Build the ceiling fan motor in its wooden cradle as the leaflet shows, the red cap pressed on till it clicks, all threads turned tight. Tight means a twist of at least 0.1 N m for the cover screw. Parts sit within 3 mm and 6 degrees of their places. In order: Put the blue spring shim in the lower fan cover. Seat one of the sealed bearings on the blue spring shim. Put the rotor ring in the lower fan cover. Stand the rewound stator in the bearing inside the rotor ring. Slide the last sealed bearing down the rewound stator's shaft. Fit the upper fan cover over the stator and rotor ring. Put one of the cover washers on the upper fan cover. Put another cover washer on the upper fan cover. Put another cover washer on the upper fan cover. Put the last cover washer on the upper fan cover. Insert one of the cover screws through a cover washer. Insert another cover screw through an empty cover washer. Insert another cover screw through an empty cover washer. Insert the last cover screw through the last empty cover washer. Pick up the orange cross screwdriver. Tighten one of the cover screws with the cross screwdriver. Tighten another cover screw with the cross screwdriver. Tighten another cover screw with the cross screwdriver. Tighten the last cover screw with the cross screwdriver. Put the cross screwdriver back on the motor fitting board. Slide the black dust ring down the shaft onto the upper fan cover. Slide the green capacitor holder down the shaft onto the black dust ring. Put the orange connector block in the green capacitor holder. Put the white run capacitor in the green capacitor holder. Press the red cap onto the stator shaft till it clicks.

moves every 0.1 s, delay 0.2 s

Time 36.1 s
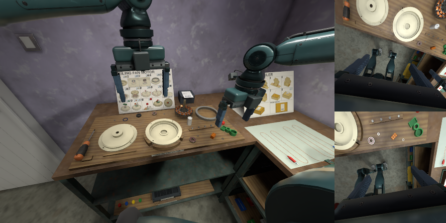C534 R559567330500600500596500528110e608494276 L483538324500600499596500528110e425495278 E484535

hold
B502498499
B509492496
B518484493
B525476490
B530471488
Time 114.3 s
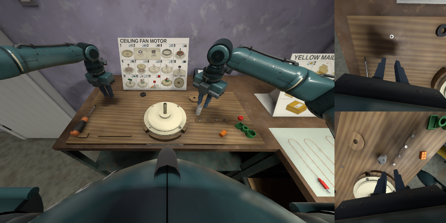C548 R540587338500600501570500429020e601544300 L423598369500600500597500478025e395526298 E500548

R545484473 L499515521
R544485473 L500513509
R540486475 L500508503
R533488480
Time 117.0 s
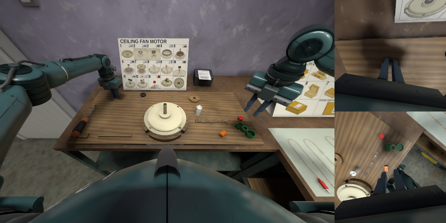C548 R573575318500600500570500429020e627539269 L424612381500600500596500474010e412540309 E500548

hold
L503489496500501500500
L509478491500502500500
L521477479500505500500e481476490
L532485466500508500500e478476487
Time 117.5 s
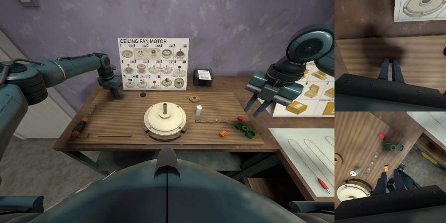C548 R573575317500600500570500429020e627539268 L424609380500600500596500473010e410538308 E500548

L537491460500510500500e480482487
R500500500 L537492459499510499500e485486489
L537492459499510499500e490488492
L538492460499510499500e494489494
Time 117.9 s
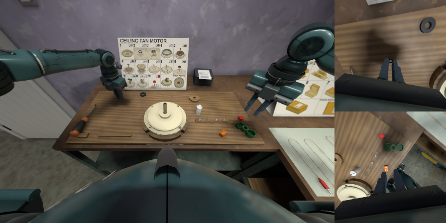C548 R573575318500600500570500429020e627539269 L438602365499600501592501461010e402528303 E500548

L538492460500510500500e499489497
L538492459500509500500e502489499
L538492459499509499500e505490501
L538493460499510499500
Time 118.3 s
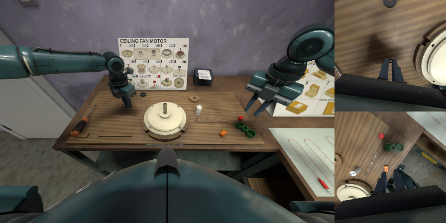C548 R573575317500600500570500429020e627539268 L453599347499600501586501448010e399523300 E500548

L537494460500510500500
L537494461500510500500
L534495464499509499500
L528497470499507499500e517493507
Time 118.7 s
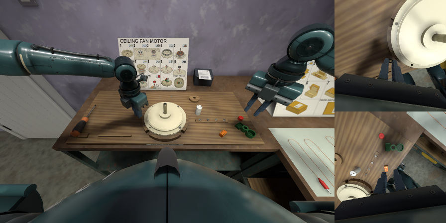C548 R573575317500600500570500429020e627539268 L469596330499600501577501436010e402519302 E500548

L518503480500505500500
L509508490
L503508496
hold
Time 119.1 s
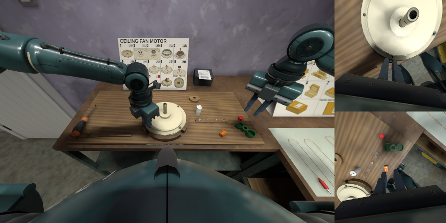C548 R573575318500600500570500429020e627539269 L479596319499600500571501429010e409517305 E500548

hold
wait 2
L499504500
L499508499
L500512499
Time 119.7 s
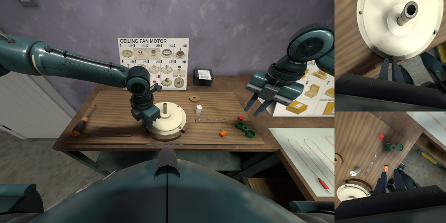C548 R573575318500600500570500429020e627539268 L480597318500600500571500429010e410518305 E500548

L501512501
L500508501
hold
hold
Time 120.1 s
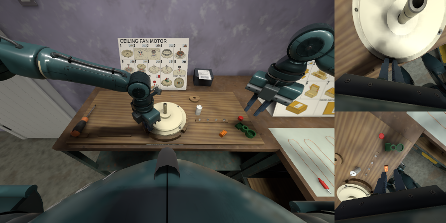C548 R573575317500600500570500429020e627539268 L480602318500600500571500429010e410520306 E500548

hold
L500501500
hold
hold
L500501500500500500510
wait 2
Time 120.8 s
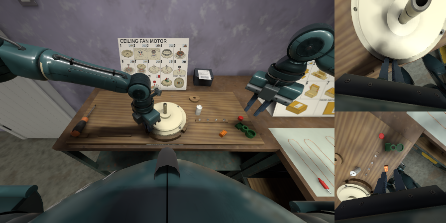C548 R573575318500600500570500429020e627539268 L480602318500600500571500429010e410521306 E500548

hold
L499495499
L495483499
L483474500
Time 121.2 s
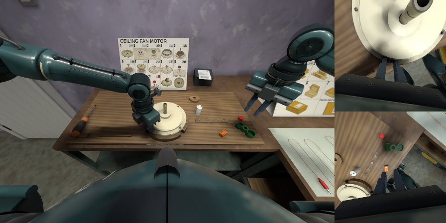C548 R573575317500600500570500429020e627539268 L480602318500600500571500429020e410521306 E500548

L466474499e467487477
L454478499e459492470
L450480499e458497466
L449481499499500500500e459501463
